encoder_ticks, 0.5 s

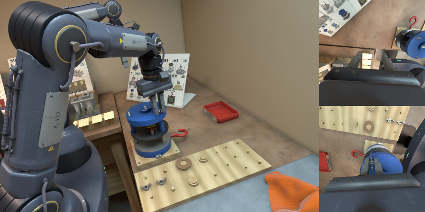R joints -36 36 6 84 -19 75 124, 424 40 201, 0 0 -100, -97 -24 0, 15. L joints -7 -1 -11 87 -20 92 -5, 370 346 314, 0 0 -100, 1 -100 0, 62. Torso joints 458. Base. Camera 300 -563 525, 18 87 -45, 95 -28 -16
1644,2457,2117,3001,1828,2898,3461,15,1972,2041,1926,3038,1818,3092,1996,62,458,0,0,2048

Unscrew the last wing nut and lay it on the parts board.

1709,2464,2218,3000,1773,2915,2986,46,1972,2041,1926,3038,1818,3092,1996,62,458,0,0,2048
